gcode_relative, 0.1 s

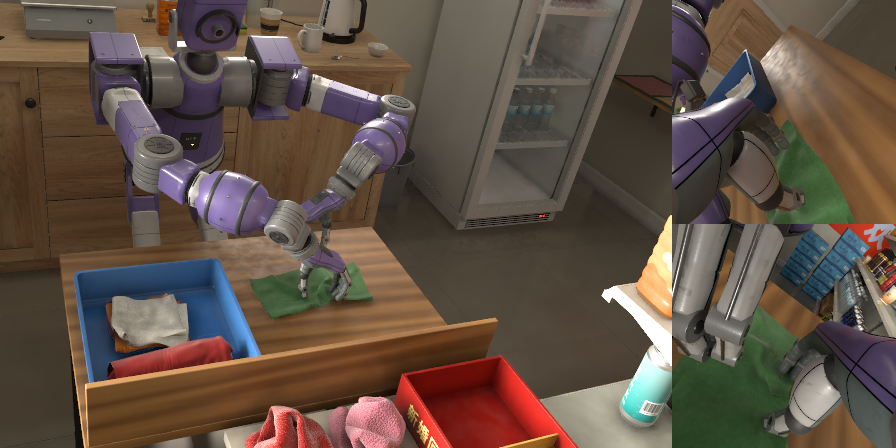R 572 164 24, 0 2 -100, 1 100 2, 50, tips 15 14 125, 21 79 126, 4 79 125, -13 80 122. L 477 167 75, 21 0 -98, 1 100 0, 50, tips 15 -14 125, 21 -79 125, 4 -79 125, -13 -79 122. Base. Camera 1634 -404 927, -75 41 -52, 39 91 16

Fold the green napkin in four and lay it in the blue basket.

T1 G91 G1 X-0.1 Y0.0 Z-2.4 A0.0 B0.0 C0.0 S50.6
T2 G91 G1 X0.0 Y0.0 Z0.0 A0.0 B0.0 C0.0 S49.9
